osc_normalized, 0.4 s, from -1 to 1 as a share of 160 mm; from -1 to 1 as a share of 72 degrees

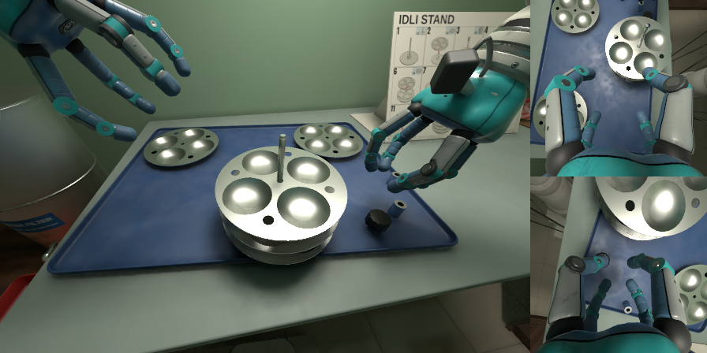R 325 -200 97, -1 38 -93, 91 -38 -17, 39, tips 0 -28 123, 25 0 123, 0 25 123, -25 0 123. L 378 93 191, 4 -60 -80, -67 -61 42, 86, tips 0 50 124, 49 0 123, 0 -49 123, -49 0 123. Base. Head -6 42. Camera 159 -9 258, 74 -8 -67, -10 -99 0

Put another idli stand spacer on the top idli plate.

[-0.040, -0.135, -0.085, -0.129, -0.059, 0.023, 0.35, 0.000, -0.004, 0.014, 0.079, 0.000, 0.031, 0.000, 0.083, 0.031, -0.077, 0.000, 0.031, 0.211, 0.145, 0.179, 0.004, 0.001, -0.036, -0.35, 0.000, 0.000, 0.000, 0.000, 0.000, 0.000, 0.000, 0.000, 0.000, 0.000, 0.000, 0.000, 0.000, 0.000, 0.000, 0.000, 0.000]
